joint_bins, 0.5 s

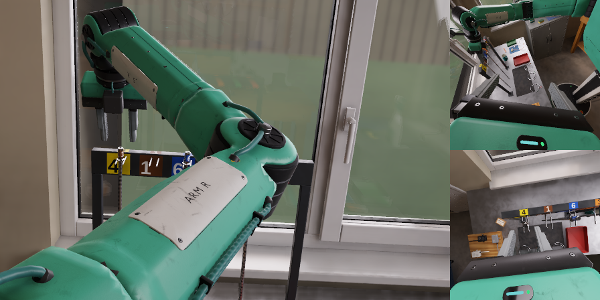R joints 93 18 -71 69 -108 92 35, 776 -80 1380, 36 8 -93, 23 -97 1, 42. L joints 67 52 -22 114 -61 89 -43, 479 211 1525, 9 -82 -56, -92 15 -36, 110. Torso joints 875. Camera -75 -401 1656, 94 13 -31, 16 -98 7

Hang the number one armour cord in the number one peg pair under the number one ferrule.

127 127 128 127 128 127 127 97 128 128 128 128 128 128 128 255 128
